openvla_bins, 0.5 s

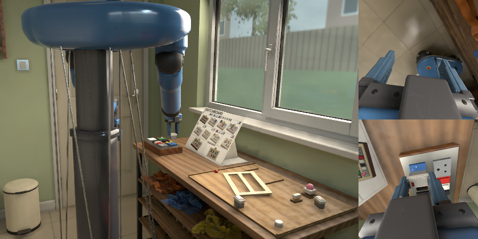R -38 85 1837, -2 98 19, -86 8 -50, 44. L -423 115 1869, -2 98 19, 94 9 -33, 94. Base. Camera 548, 2 -98 -18

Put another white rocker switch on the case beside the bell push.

128 128 128 128 128 128 92 128 128 128 128 128 128 255 166 171 128
